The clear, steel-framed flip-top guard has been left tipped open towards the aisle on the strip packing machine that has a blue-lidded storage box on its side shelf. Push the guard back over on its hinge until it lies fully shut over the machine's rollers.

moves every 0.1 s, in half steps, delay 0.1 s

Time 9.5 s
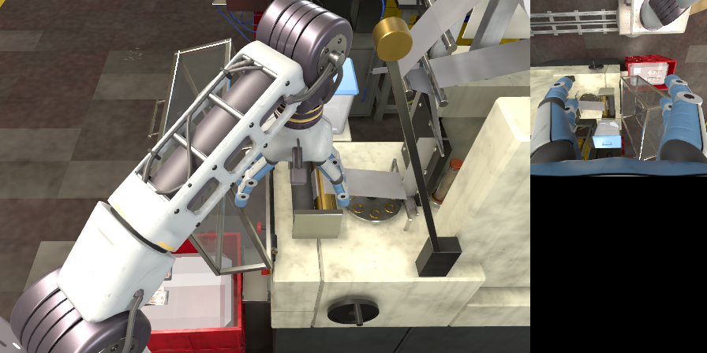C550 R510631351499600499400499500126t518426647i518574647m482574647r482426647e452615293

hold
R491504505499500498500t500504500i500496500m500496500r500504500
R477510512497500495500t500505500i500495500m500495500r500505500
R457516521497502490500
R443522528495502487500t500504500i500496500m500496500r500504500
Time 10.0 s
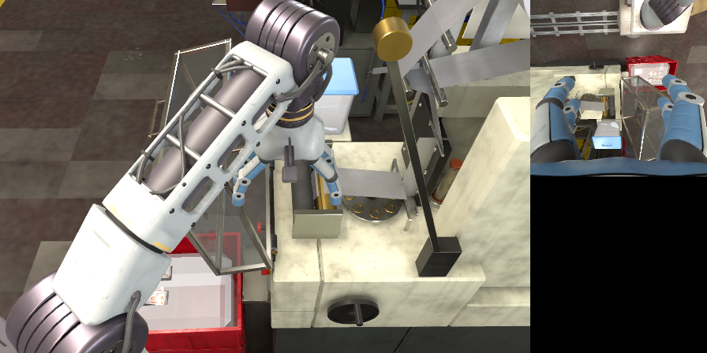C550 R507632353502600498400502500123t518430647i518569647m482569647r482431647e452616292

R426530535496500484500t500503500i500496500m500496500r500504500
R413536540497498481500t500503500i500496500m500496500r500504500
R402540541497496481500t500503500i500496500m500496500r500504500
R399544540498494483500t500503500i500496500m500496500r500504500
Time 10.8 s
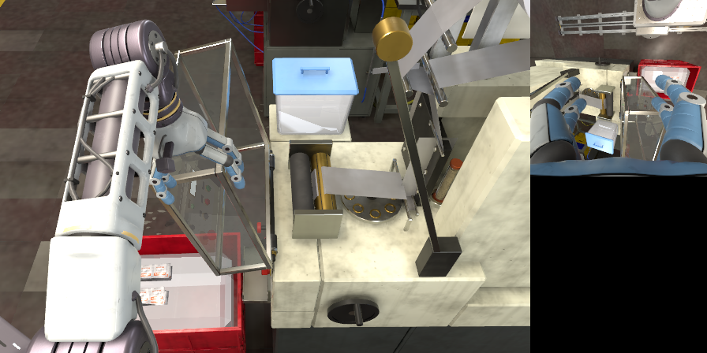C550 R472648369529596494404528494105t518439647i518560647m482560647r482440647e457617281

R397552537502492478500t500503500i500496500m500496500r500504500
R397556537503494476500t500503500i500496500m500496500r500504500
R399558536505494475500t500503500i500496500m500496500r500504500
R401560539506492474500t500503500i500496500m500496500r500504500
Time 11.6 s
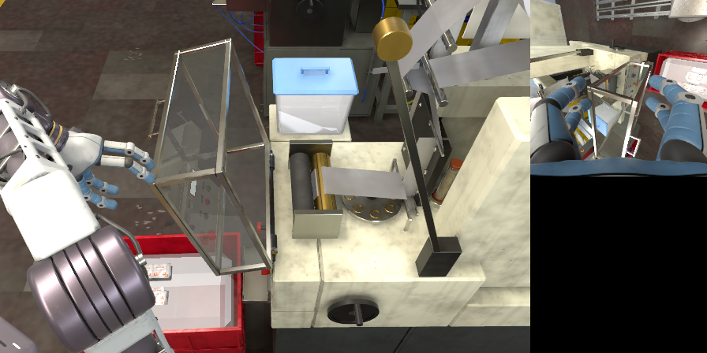C550 R433671385564576506424564489088t518447647i518551647m482551647r482449647e452616305

R424574552519490467500t500503500i500496500m500496500r500504500
R430578556519490467500t500504500i500496500m500496500r500504500
R440582562520488469500t500504500i500496500m500496500r500504500
R450586568521488471500t500504500i500495500m500495500r500505500
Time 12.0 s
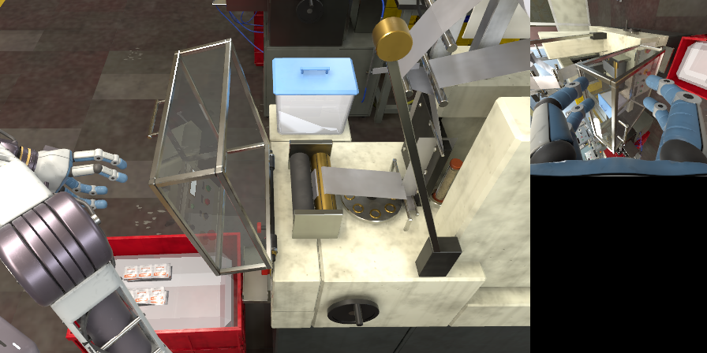C550 R418686397580558518442582494079t518451647i518546647m482546647r482454647e435620320

R463588570519486472500t500503500r500505500
R475590572517486473500t500503500i500495500m500495500r500505500
R490588575515486474500t500503500i500495500m500495500r500505500
R506588579512486476500t500504500i500495500m500495500r500505500
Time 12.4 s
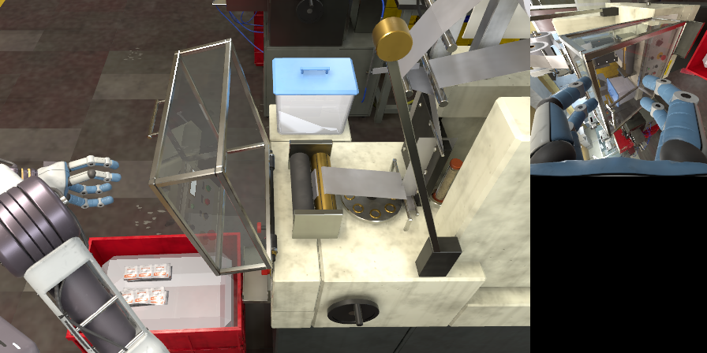C550 R412703412587537532461592500070t518455647i518541647m482541647r482459647e418629334

R524584578509486479500t500504500i500495500m500495500r500505500
R540580574508488482500t500505500i500495500m500495500r500505500
R551568566506490486500t500505500i500495500m500495500r500505500
R558556557503492489500t500505500i500495500m500495500r500505500
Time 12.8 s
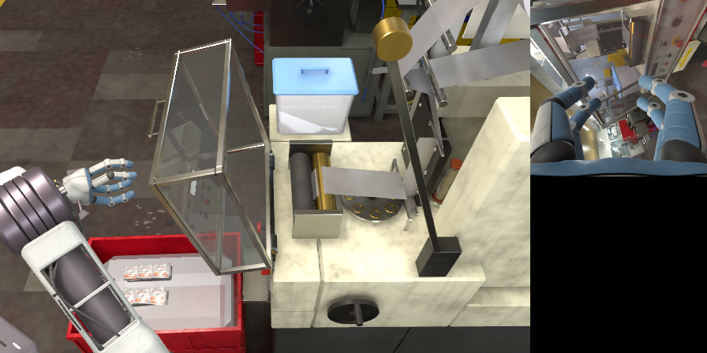C550 R418720427588522541475597503060t518460647i518536647m482536647r482465647e410640348

R562540544501494493500t500505500i500495500m500495500r500505500
R559530534500496496500t500505500i500495500m500495500r500505500
R548518522t500505500i500494500m500494500r500506500
R540510515500498500500t500506500i500494500m500494500r500506500
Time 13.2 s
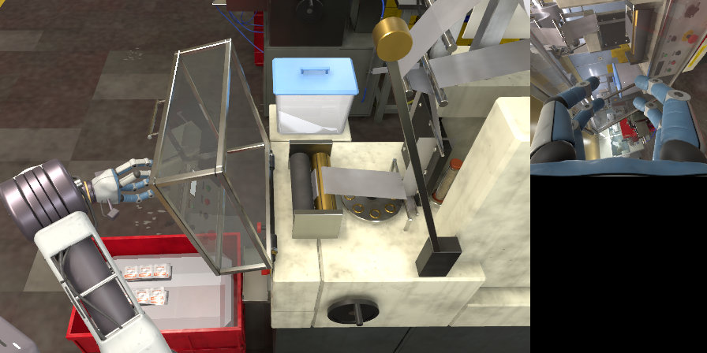C550 R430727436588517544480598503048t518466647i518530647m482530647r482470647e412645357

R525504509t500506500i500494500m500494500r500506500
Rt500506500i500494500m500494500r500506500
Rt500506500i500494500m500494500r500506500
Rt500506500i500494500m500494500r500506500
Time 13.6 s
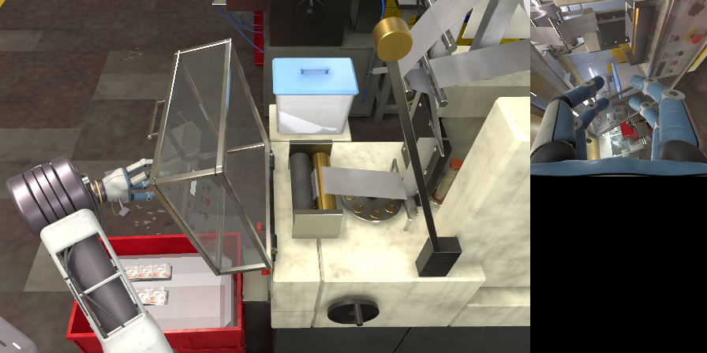C550 R434728437588517545479598503034t518474647i518523647m482523647r482477647e414645358

Rt500506500i500494500m500494500r500506500
Rt500506500i500494500m500494500r500506500
Rt500506500i500494500m500494500r500506500
Rt500506500i500494500m500494500r500506500
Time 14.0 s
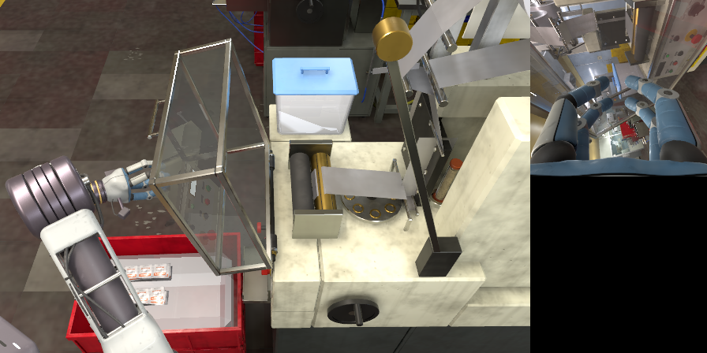C550 R434728437588517545479598503019t518481647i518516647m482516647r482484647e414645358

Rt500506500i500494500m500494500r500506500
Rt500506500i500494500m500494500r500506500
Rt500506500i500494500m500494500r500506500
Rt500506500i500494500m500494500r500506500
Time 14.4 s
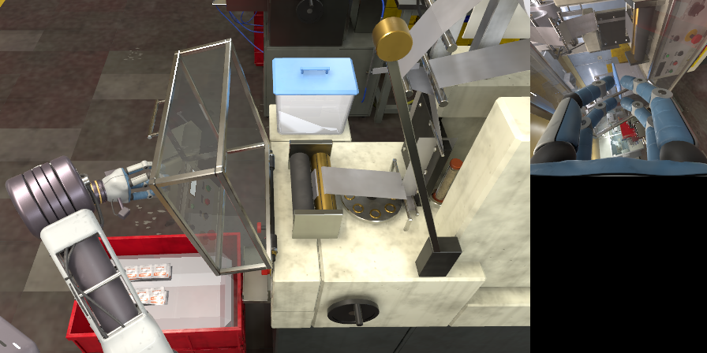C550 R434728437588517545479598503005t518488647i518510647m482510647r482491647e414645358

R508494502499500503500t500506499
R522484507499502507500t500503499i500495498m500495498r500505498
R534472509498504510500t500510495i500484492m500483492r500517492
R540466506499504512500t500505498i500492496m500491496r500508496
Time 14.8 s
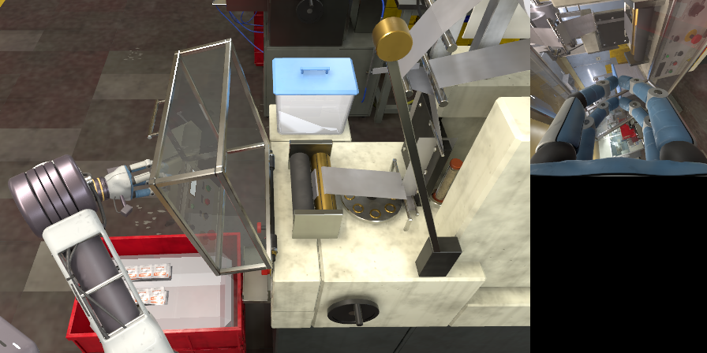C550 R437726438587520544476597503000t518493647i518506647m482507647r482494647e416644358

R544460501498502510500t500504498i500494497m500493497r500507497
R552454499498504510500t500502499r500506497
R571444501498506510500t501503498i500478490m500482491r500518491
R592438503498506510500t501497502i500481493m500489495r500512495
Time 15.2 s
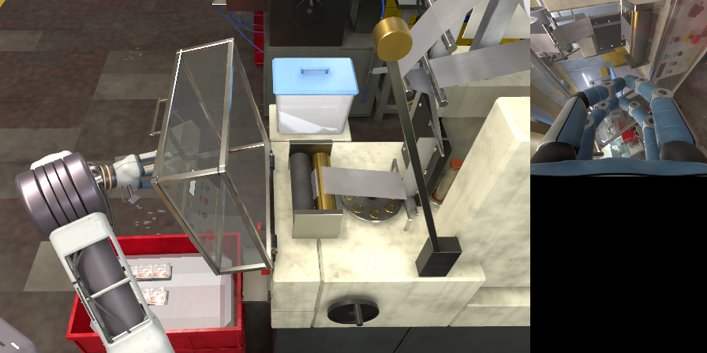C550 R443719438586528542468595503000t518503641i518515649m482506647r482494647e423637353

R608438503498506508500t501496502i500481493m500490495r500510495
R617440503496508509500r500510495
R624446502494508510500t500499502i500480493m500488495r500512495
R627452500494508510500t500500501i500479493m500486494r500514494
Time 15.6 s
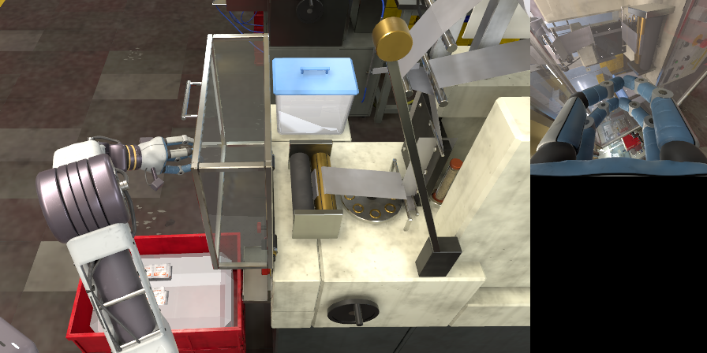C550 R462707439585537537459591503000t519500642i518512648m482506647r482494647e436629345

R629460499496508509500t500502500i500478492m500485493r500515493
R630466501497508511500t500503499i500478491m500484492r500516492
R632474500495506512500t500505498i500478490m500483491r500517491
R632482500494506510500t500506497i500477489m500481490r500519490
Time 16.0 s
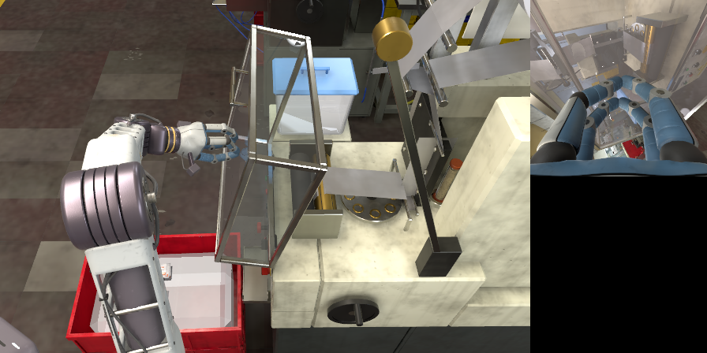C550 R485699439583546532451587504000t518499644i518510648m482506647r482495647e448624339

R632490500494506510500i500476489m500480490r500520490
R631498503495506512500t500507496i500475488m500479489r500521489
R630506501495506512500t500508496i500474487m500478488r500522488
R628514502495506512500t500509495i500473486m500477487r500523487
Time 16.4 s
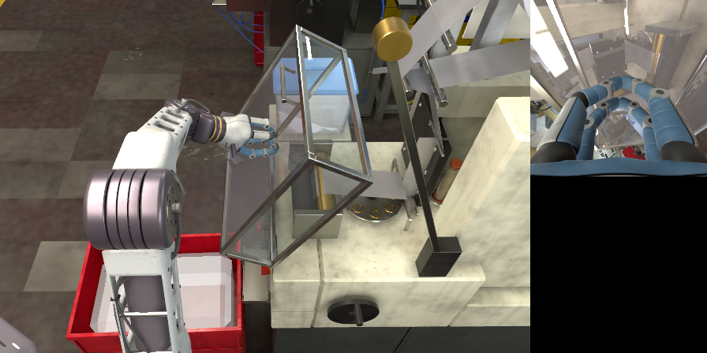C550 R509697439580554526443582503000t518499644i518509648m482505647r482495647e457622336

R626520503493506513500t500507496i500477488m500480489r500520489
R624526502493506513500t500500499i500488495m500491495r500509495
R621534501493506513500t500497501i500492497m500495497r500505497
R619542502495506512500t500497500i500493497m500495497r500504497
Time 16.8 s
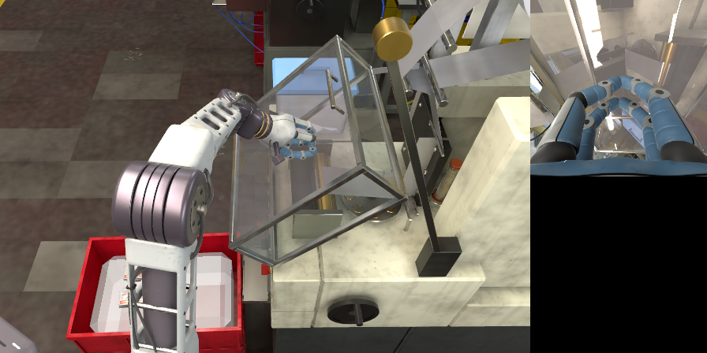C550 R535702439574564520434575503000t518496644i518507647m482506647r482494647e467625341

R615548502495506512500t500498501i500494498m500495498
R611554504493506513500t500499500
R607560504493504513500r500505498
R604568503493504513500m500496498
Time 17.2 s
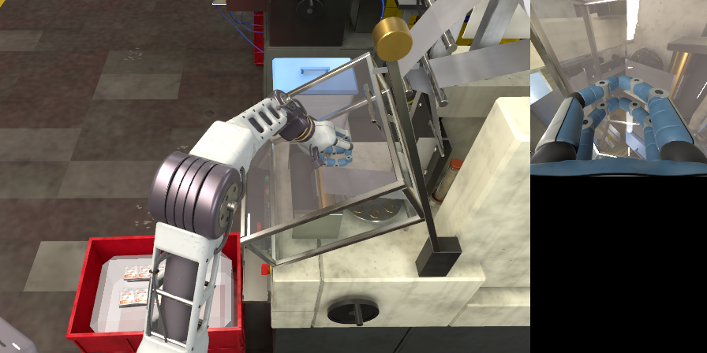C550 R553710439569571514428570503000t518494645i518506646m482506647r482494646e475629347

R598572502494504514500
R592578503494504514500i500497499
R583580503495504512500t500501500
R574578503495504512500
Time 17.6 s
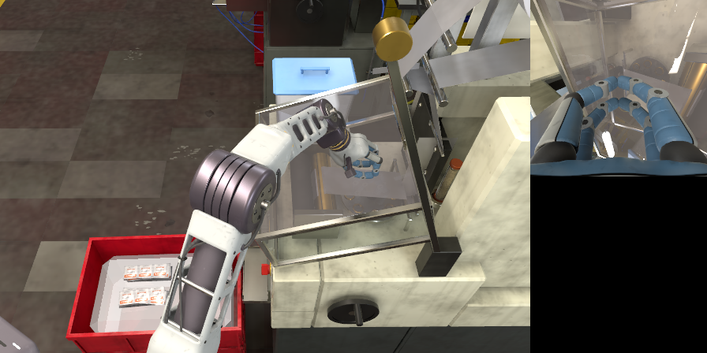C550 R572724439562578509422562503000t518493645i518505646m482506646r482494646e488637355

R560570502494504510500t500501500
R548562501496504509500r500504498
R537552501497502506500m500496498
R530544502498502505500t500501499i500498499
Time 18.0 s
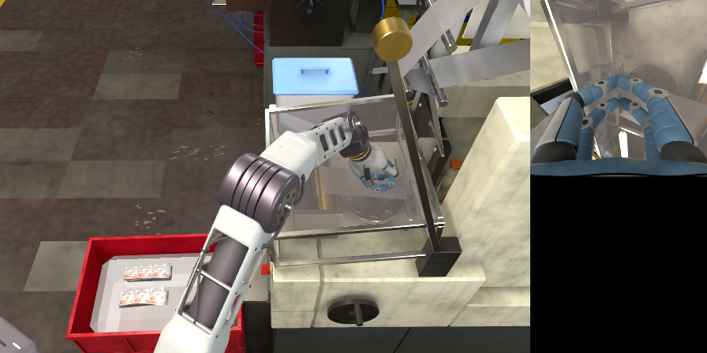C550 R583737439557582505418557503000t518492645i518505646m482506646r482494646e498647362

R522534502498500505500
R516526500
R510518502499500503500
R507516501t500501500i500498499
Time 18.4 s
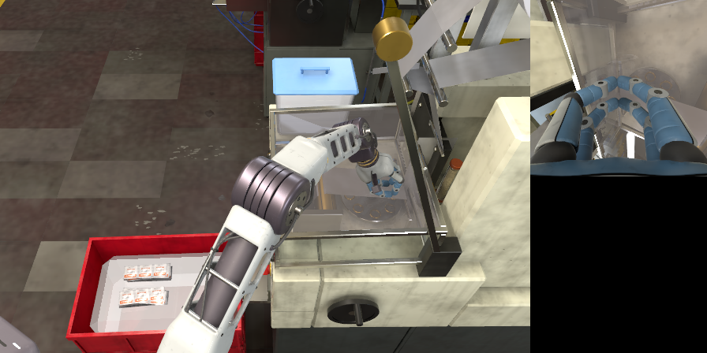C550 R587743439554584504416554503000t518492645i518505646m482506646r482494646e503652365

R507516501498502501500t500495501i500504501m500501500r500498500
R507514501t500497501r500499500
R507514501499500503500t500497501
R507512501i500503501
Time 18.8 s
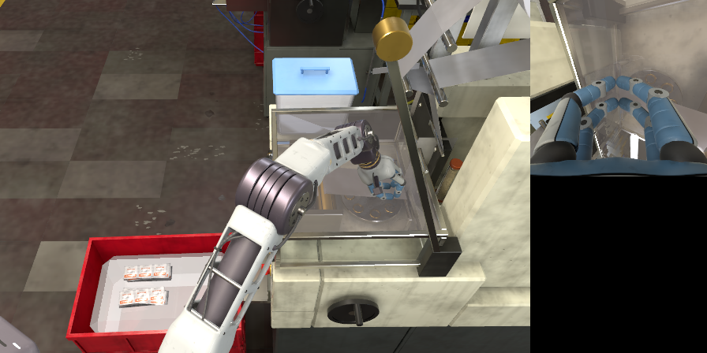C550 R588746439554584502416554503000t518489646i518505646m482507646r482492646e504655366

R507512501500500504500i500502501
R507512501t500501500i500501501r500501500
R507512501500500504500t500501499i500497499m500496498r500504498
R506512499t500510495i500485492m500484491r500517491
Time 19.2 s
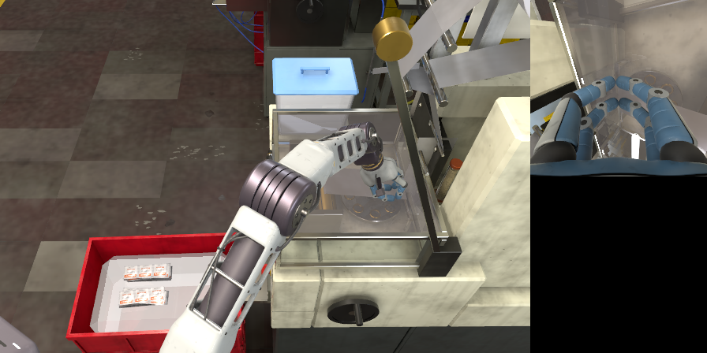C550 R590748439552586502414552503000t518489646i518504645m482506646r482492646e506656367

R506512499t500519490i500475483m500474483r500528482
Rt500517490i500478485m500477485r500526483
Rt500510495i500488493m500487493r500517491
Rt500502499i500498499m500497499r500506497
Rt500498501i500504502m500503502r500500499
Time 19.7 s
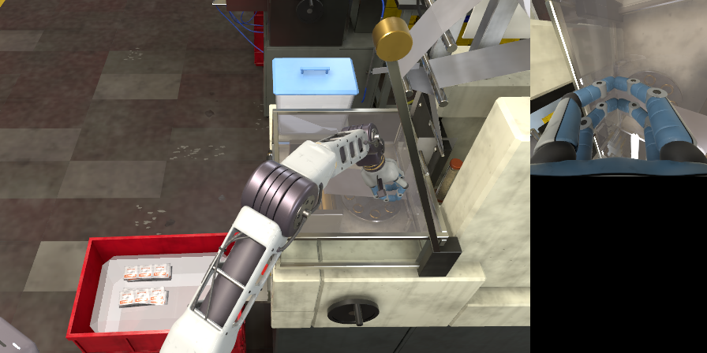C550 R590749439550586502414550503000t518490645i518500643m482503643r482493645e507657367

R496498500t500492503i500511505m500509504r500494502
R483480498t500471507i500536510m500535509r500469507
R461458496t500452505i500565507m500557507r500444505
R442442493t500447498i500561502m500561502r500440499
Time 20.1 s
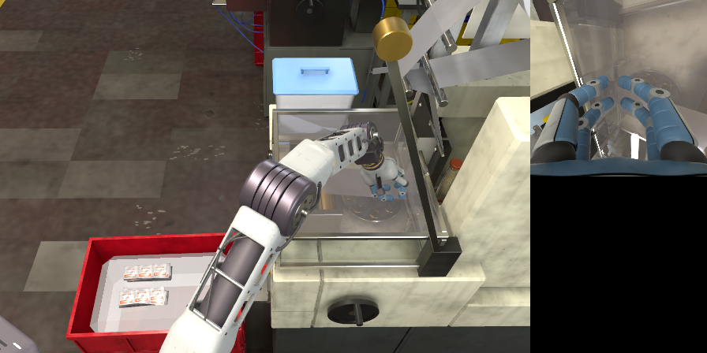C550 R588746439551586502414551503027t518471651i518514650m482517649r482476651e506656366

R426440492499500503500t500465495i500561491m500558491r500458494
R414440492t500480495i500548484m500543485
R409436487i500519492m500514494r500494497
R406440485t500497499i500498500m500496501
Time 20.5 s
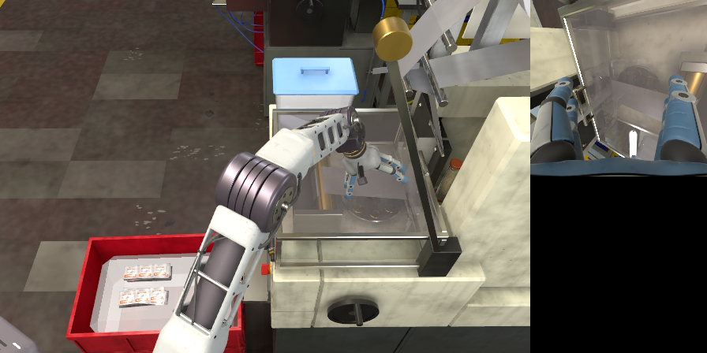C550 R573733437550587503413550503126t518425647i518584643m482585643r482425647e497646361

R408448486i500490504
R413454485t500502500i500496501m500495501
R425462488t500502500i500501499m500500499r500501500
R440472489i500503497m500502497
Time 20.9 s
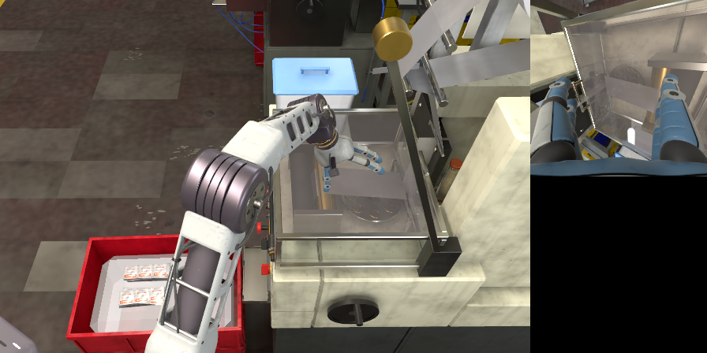C550 R555723435550586503414550503126t518425647i518572649m482571649r482425647e485636354

R460484494t500501500
R483492498i500501498m500503497
R497498499
hold
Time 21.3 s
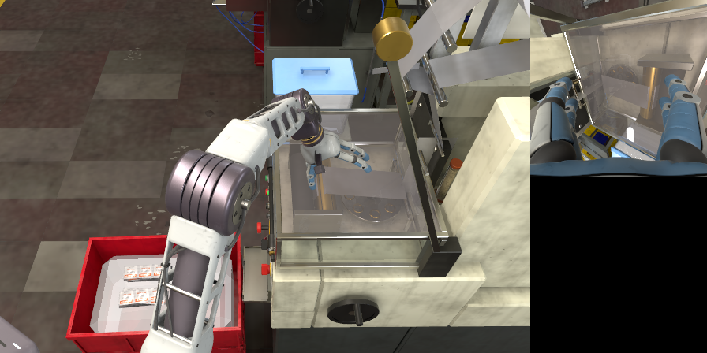C550 R548720434550587502413550503126t518426647i518574647m482573647r482426647e480632351

hold
hold
hold
hold
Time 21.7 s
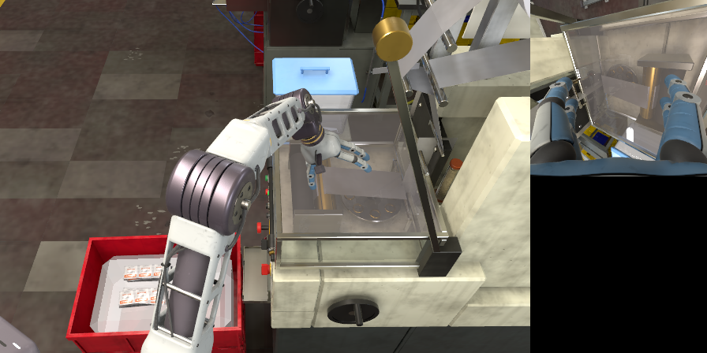C550 R548720434550587502413550503126t518426647i518574647m482574647r482426647e480632351

hold
hold
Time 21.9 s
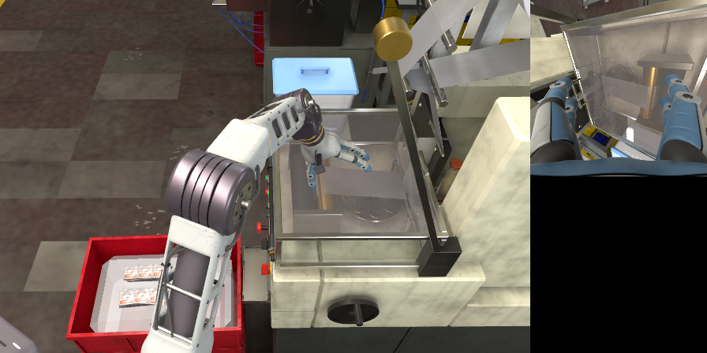C550 R548720434550587502413550503126t518426647i518574647m482574647r482426647e480632351

hold
hold
hold
hold
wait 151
done
